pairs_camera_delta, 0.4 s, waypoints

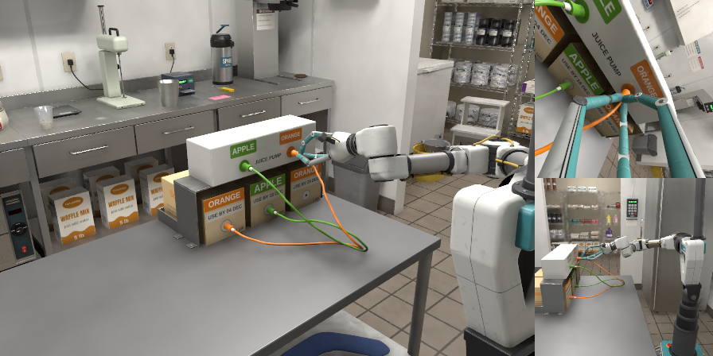R 101 -72 1399, -61 7 79, 53 -70 47, 2, tips 0 -8 200, 1 0 197, -11 6 201. Camera 667, -1 -93 -37

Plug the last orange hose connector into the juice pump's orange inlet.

position x=-10 y=-8 z=+14 rotation rx=+0.1 ry=+0.1 rz=+0.0 grip=-2 thumb thumb_x=+0 thumb_y=+11 thumb_z=-4 index index_x=-8 index_y=-4 index_z=-3 middle middle_x=+16 middle_y=-9 middle_z=-6
